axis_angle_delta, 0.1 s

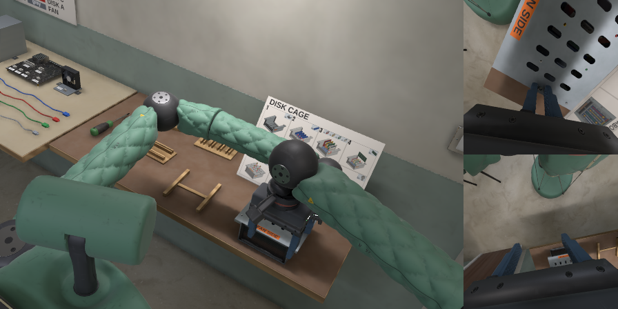R 361 -214 342, 0 0 -100, -4 100 0, 80. L 701 -200 91, 1 0 -100, 92 39 1, 15. Base. Camera -243 -410 1034, 70 37 -61, 55 -82 13

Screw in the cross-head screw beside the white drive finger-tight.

right position: 0.0 0.0 0.0
left position: 0.0 0.0 0.0; rotation: 0.00 0.00 1.00 27.5
base: 0.0 0.0 0.0
